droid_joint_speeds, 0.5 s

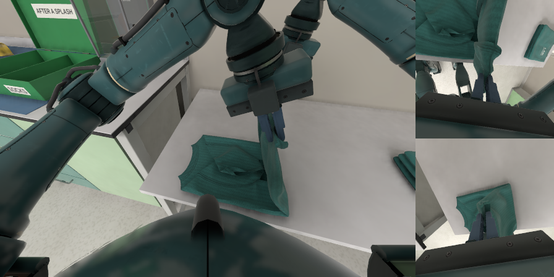R joints 102 38 -75 83 101 -106 63, 507 -184 278, 4 13 -99, -24 -96 -14, 8. L joints 89 3 -59 105 97 -92 90, 297 -124 285, -11 -46 -88, -21 -86 47, 7. Torso joints 254. Base. Head 0 46. Camera 110 0 463, 70 0 -72, 0 -100 0

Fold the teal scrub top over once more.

[0.06, -0.35, -0.29, -0.16, -0.04, 0.06, 0.12, 0.94, -0.23, 0.36, 0.03, 0.31, -0.02, 0.03, -0.12, 0.96, -0.003, 0.000, 0.000, 0.000, 0.00, 0.00]
